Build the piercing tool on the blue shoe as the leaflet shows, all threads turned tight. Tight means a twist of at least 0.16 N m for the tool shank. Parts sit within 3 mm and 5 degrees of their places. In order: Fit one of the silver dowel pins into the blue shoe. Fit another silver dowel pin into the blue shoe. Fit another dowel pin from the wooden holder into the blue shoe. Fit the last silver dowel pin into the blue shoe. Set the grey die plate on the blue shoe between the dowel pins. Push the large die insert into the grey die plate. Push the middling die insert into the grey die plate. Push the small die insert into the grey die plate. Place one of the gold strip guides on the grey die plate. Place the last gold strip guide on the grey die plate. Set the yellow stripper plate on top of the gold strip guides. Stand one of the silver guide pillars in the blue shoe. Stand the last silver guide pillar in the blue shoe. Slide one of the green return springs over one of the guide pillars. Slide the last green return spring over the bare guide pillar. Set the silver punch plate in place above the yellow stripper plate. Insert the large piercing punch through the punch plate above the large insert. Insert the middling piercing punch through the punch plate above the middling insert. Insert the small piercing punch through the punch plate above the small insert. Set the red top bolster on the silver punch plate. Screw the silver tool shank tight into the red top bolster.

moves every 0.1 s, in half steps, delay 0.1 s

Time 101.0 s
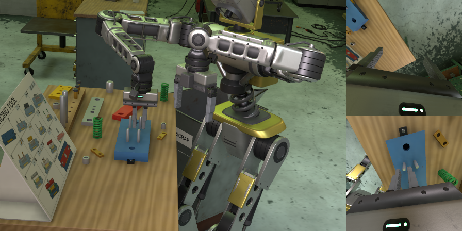C523 R486685667500600499400500498018e451616729 L525645602500600500570500429110e596602595

R448428515
R418458525
R399484531
R395496531e498504555
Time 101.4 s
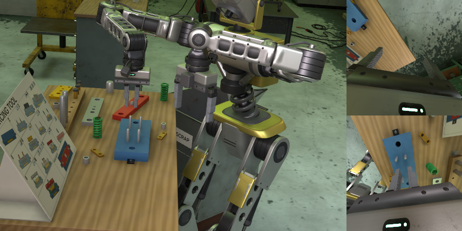C523 R476670670500600499400500498018e451611738 L525645602500600500570500429110e596602595

R396500532
R396498532
R396500532
R395502531502500501500
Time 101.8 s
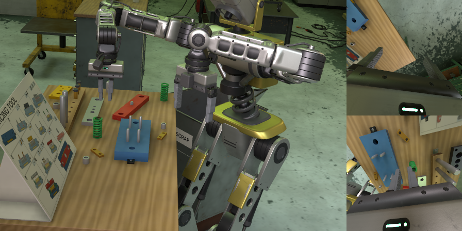C523 R454669676501600499400501498018e450612749 L525645602500600500570500429110e596602596

R395500531
R396500532502500501540
R396500532500500500540
R396500529499500502538
